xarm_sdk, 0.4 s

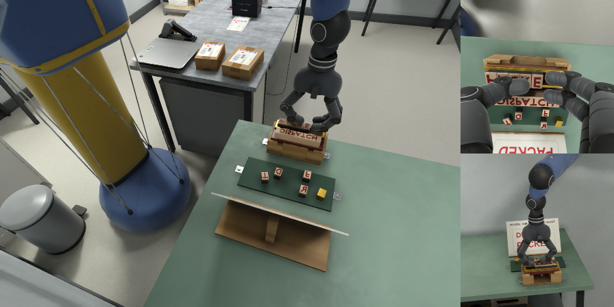R 854 160 91, 2 -2 -100, 97 24 2, 20, tips 0 -22 159, 15 20 160, -15 20 160. Base. Camera 989 -376 589, -40 51 -76, 82 57 -5
arm.set_servo_cartesian([854.1, 159.6, 91.1, 179.0, 1.2, 104.0])
arm.set_gripper_position(112)
arm.move_thumb(0.0, -22.4, 158.8)
arm.move_index(15.2, 20.2, 160.5)
arm.move_middle(-15.2, 20.2, 160.2)
base.move(0.0, 0.0, 0.0)

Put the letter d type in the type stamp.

arm.set_servo_cartesian([852.8, 140.6, 111.0, 168.8, 8.7, 102.8])
arm.set_gripper_position(113)
arm.move_thumb(0.0, -22.6, 158.8)
